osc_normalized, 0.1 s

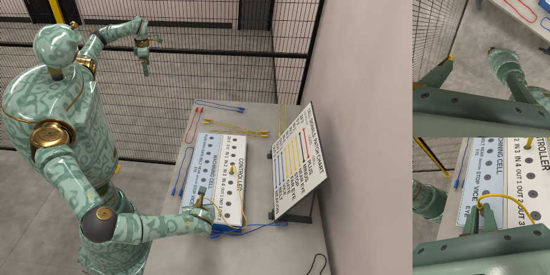R 477 -296 104, 0 74 -67, 100 0 -1, 12. L 302 407 326, 0 0 -100, 0 -100 0, 110. Base. Camera 457 -934 1024, 7 74 -67, 99 -12 -2

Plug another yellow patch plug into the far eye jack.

[0.001, 0.004, -0.011, 0.000, 0.000, 0.000, 1.00, 0.000, 0.000, 0.000, 0.000, 0.000, 0.000, -1.00, 0.000, 0.000, 0.000]
